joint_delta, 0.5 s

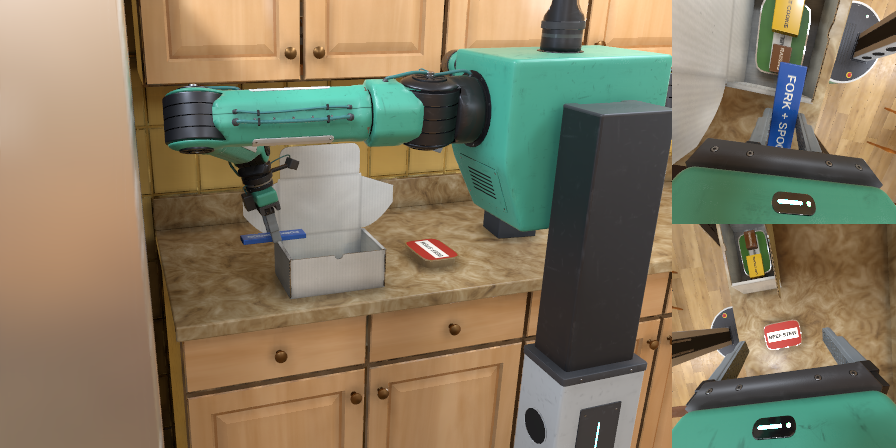R joints 77 25 -71 104 86 -86 -14, 544 13 317, 0 35 -94, 100 1 0, 110. L joints 96 85 -118 113 95 -63 -65, 439 448 151, 1 -24 -97, -100 -2 0, 35. Torso joints 842. Base. Camera -1007 783 710, 89 -30 -34, -32 -95 1

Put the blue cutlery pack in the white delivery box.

R503500498501502501501500 L525415467610444532688497 B500500500
